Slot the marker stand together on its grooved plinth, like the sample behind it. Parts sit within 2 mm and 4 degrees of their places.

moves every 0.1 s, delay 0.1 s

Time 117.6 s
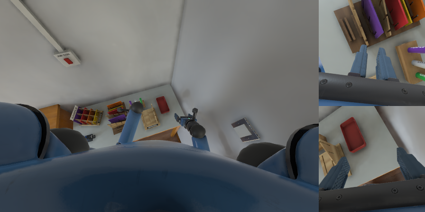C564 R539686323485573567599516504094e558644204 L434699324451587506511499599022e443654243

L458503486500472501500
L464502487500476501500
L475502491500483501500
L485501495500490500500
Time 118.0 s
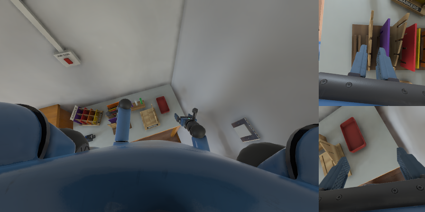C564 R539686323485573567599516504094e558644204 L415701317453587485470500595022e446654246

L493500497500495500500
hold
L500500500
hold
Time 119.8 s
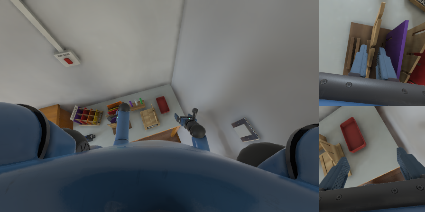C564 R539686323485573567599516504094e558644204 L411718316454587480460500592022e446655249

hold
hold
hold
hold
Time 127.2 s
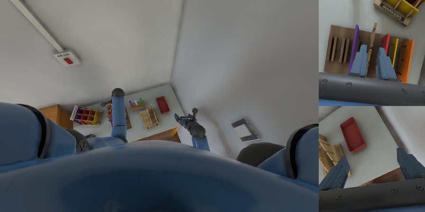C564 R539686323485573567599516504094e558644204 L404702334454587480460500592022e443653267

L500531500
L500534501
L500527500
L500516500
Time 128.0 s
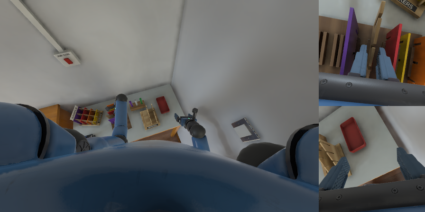C564 R539686323485573567599516504094e558644204 L404718334454587481461500592022e443653268

hold
hold
hold
hold
hold
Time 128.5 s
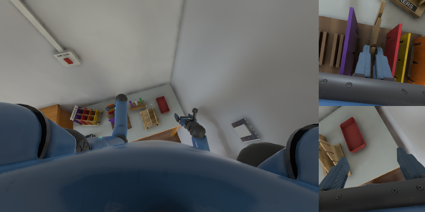C564 R539686323485573567599516504094e558644204 L404718334454587481461500592005e443653268

hold
hold
L500490500
L501479500
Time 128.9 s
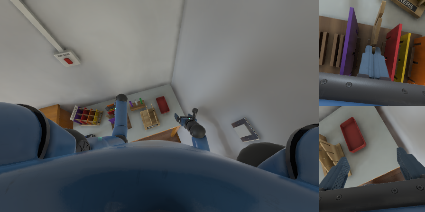C564 R539686323485573567599516504094e558644204 L404718334454587481461500592004e443653268

L506465499500505500500
L512454499500510500500
L516450499500514500500
L520453498499517500500
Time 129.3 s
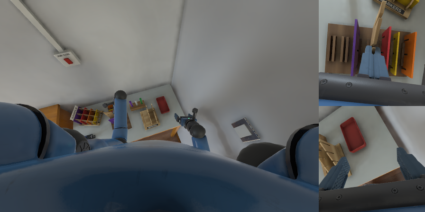C564 R539686323485573567599516504094e559644204 L407701334453587486471499596004e444654264

L526469499499521501500
L532486499500525501500
L534496499500528500500
L535500499500529499500
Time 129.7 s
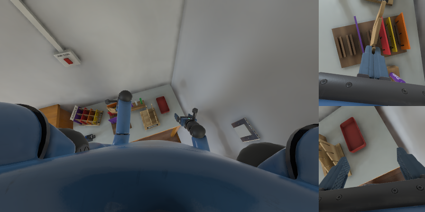C564 R539686323485573567599516504094e558644204 L420690334450586503505500600004e445655255

L536505498500528500500
L536509498500528500500
L536514499500528499500
L536519499500527499500
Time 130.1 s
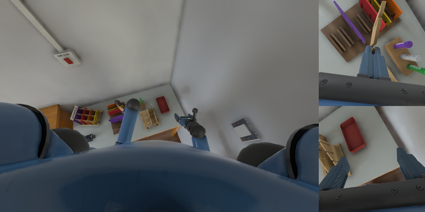C564 R539686323485573567599516504094e558644204 L435693333455586523546500589004e443654244

L536521498500527500500
L536521498500528500500
L537520498500528499500
L536521497500527499500
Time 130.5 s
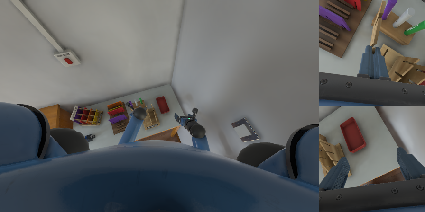C564 R539686323485573567599516504094e558644204 L451701333468586539578501562004e439653237

L531524497500523499500
L523526498500517499500
L513522499500510499500
L505516499
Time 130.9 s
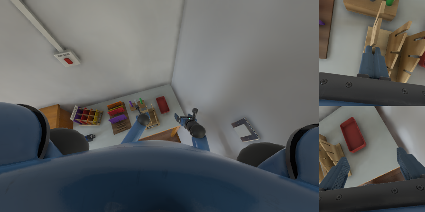C564 R539686323485573567599516504094e558644204 L463712332482586547593500536004e436652235

L501508500
L500502500
hold
hold
L500501500498500500500
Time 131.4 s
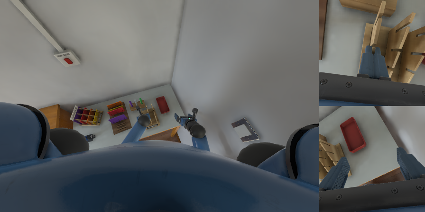C564 R539686323485573567599516504094e558644204 L464715331483587547594500534004e435652235

L499503501497500499500
L500504501
L500503500
L499502501
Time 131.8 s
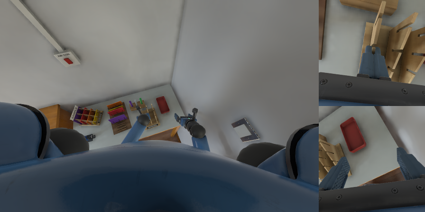C564 R539686323485573567599516504094e558644204 L464716332484588545594500534004e436653235

L499502502
L500502501
L500503500501500501500
L500505499502500501500
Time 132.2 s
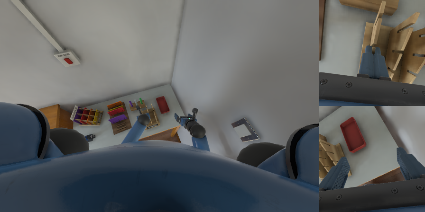C564 R539686323485573567599516504094e558644204 L464717332484588545594500534004e437653236

L500506499
L500504499501500500500
L500504499
hold
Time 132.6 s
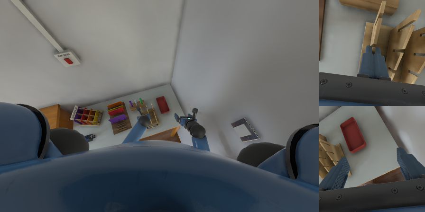C564 R539686323485573567599516504094e558644204 L464718332483587547594500534004e436653236

hold
L500502499500500500510
L500501499500500500512
hold
hold
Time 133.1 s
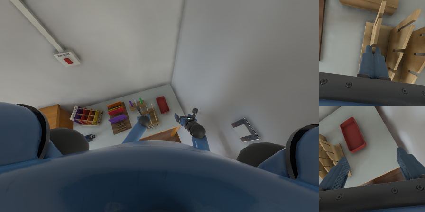C564 R539686323485573567599516504094e558644204 L464718332483587547594500534004e436652235

hold
L500497500
L500489500
L499478501500499500500
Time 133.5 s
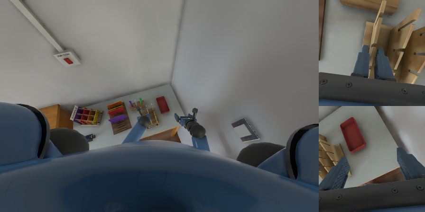C564 R539686323485573567599516504094e558644204 L464717332483587547594500534016e436652235

L493463502500496500500
L485454504499491500506
L469468509499481500500
L454486514499471499500
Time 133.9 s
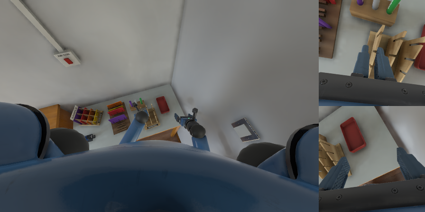C564 R539686323485573567599516504094e558644204 L459701333478587545590500544016e436652235

L446498515498467499500
L445503515498465499500
L445504514499465499500
L445504514499465500500
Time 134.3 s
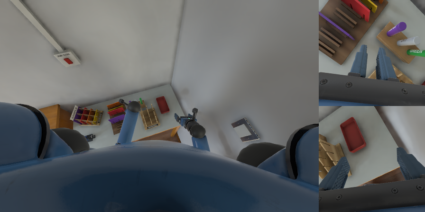C564 R539686323485573567599516504094e558644204 L436700339462589527558500581022e443654243

L446504513499465499500
L447504514499465499500
L448504514500466499500
L449505514500467499500
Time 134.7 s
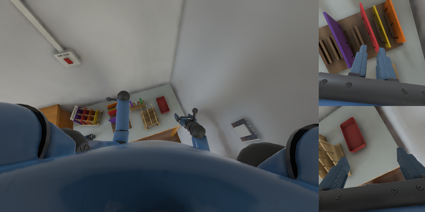C564 R539686323485573567599516504094e558644204 L412702345456590504510500600022e445654260

L453505512500469499500
L460504511500473499500
L473503507500481500500
L484502504500489500500
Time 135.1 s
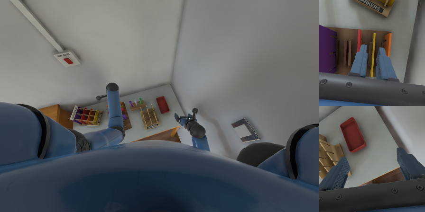C564 R539686323485573567599516504094e559644204 L394704350460591486467500594022e439650279

L493501502501495500500
hold
L500499500500500500500
hold
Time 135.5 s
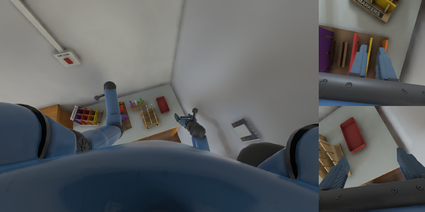C564 R539686323485573567599516504094e558644204 L391705351461591483460500592022e436649284

L500501500
L500509500
L500518500
L501526500
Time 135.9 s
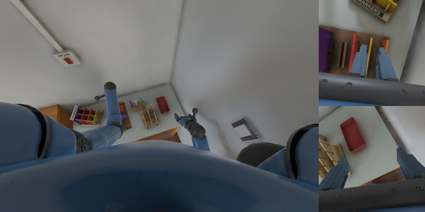C564 R539686323485573567599516504094e558644204 L391707350461591483461500592022e436649284

L501530500
L500531500
L500529500
L500522500
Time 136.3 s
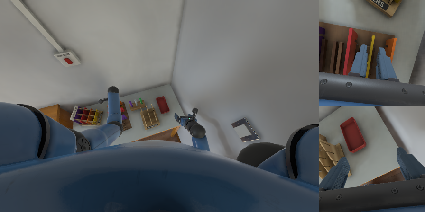C564 R539686323485573567599516504094e558644204 L391720351461591483460500592022e436648286

L500513500
L500505500
hold
L501500499
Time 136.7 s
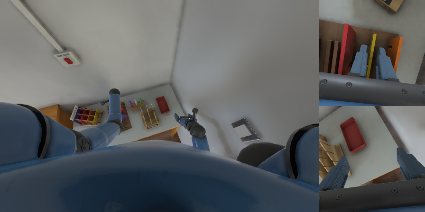C564 R539686323485573567599516504094e558644204 L391726351461591483461500592022e435647288

L501500499500500500478
L500500500
hold
hold
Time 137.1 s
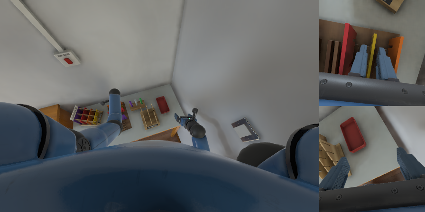C564 R539686323485573567599516504094e558644204 L391726351461591483461500592018e435647288

hold
hold
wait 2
L500490500
L502478499501499500500
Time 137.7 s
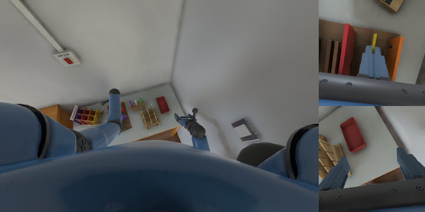C564 R539686323485573567599516504094e558644204 L391726351461591483461500592004e435647288

L509467497505492502500
L516459495508484504500
L520457493510480503500
L523461493512478502500
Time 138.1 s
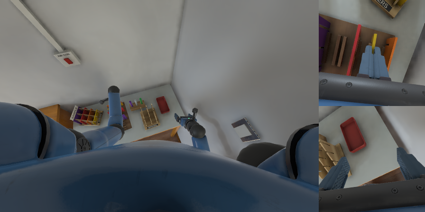C564 R539686323485573567599516504094e559644204 L395712349460591485450492586004e438650281

L525474492513476500500
L528485492514474498500
L529491492514473496500
L530492491513473493500
